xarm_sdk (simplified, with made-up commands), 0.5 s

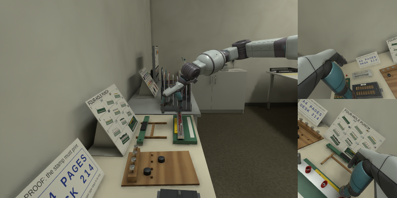R 669 -496 119, 2 0 -100, 100 -2 2, 47, tips 22 12 153, 22 105 155, 8 54 93. L 725 149 590, 0 0 -100, -99 -12 0, 119, tips 22 14 152, 30 -130 154, 6 -130 154. Camera 868 541 479, -7 -96 -26, -100 8 -4
right.set_servo_cartesian([668.5, -496.3, 119.2, 179.1, 0.2, 88.7])
right.set_gripper_position(338)
right.move_thumb(21.5, 11.8, 153.5)
right.move_index(21.6, 104.8, 154.9)
right.move_middle(8.3, 54.4, 93.1)
left.set_servo_cartesian([724.5, 148.6, 589.6, 180.0, 0.2, -83.3])
left.set_gripper_position(850)
left.move_thumb(21.5, 13.6, 151.9)
left.move_index(29.9, -129.6, 153.6)
left.move_middle(5.8, -130.1, 154.5)

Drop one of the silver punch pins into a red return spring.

right.set_servo_cartesian([729.8, -415.3, 125.0, 178.7, 0.2, 88.9])
right.set_gripper_position(158)
right.move_thumb(21.5, 29.4, 153.5)
right.move_index(22.6, 87.8, 155.0)
right.move_middle(8.3, 54.4, 93.0)
left.set_servo_cartesian([724.7, 148.9, 589.4, 180.0, 0.1, -83.3])
